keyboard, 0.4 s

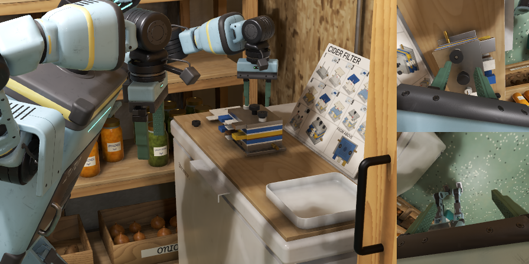R -100 447 1144, 0 100 0, -17 0 -99, 110. L 150 591 1792, -1 100 1, -99 -1 16, 46. Base. Camera 748, -1 35 94, 100 3 0

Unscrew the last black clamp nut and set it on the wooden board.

L> d11 s12 e6
